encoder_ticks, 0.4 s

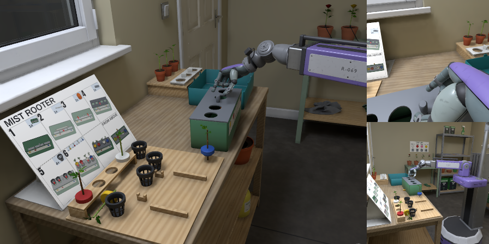R joints 23 90 34 41 -53 2, 683 -119 170, 27 61 -74, 91 -42 -1, 23, tips 15 18 122, 15 78 123, 7 35 83, -8 31 76, -18 32 67. Torso joints 610. Camera 338 1007 616, 37 -82 -44, -92 -39 -5
2315,3072,34,2515,1450,2070,23,15,18,122,15,78,123,7,35,83,-8,31,76,-18,32,67,610

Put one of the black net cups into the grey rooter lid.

2153,3081,14,2246,1593,2448,38,15,8,122,15,87,122,7,36,86,-8,32,77,-18,32,71,610
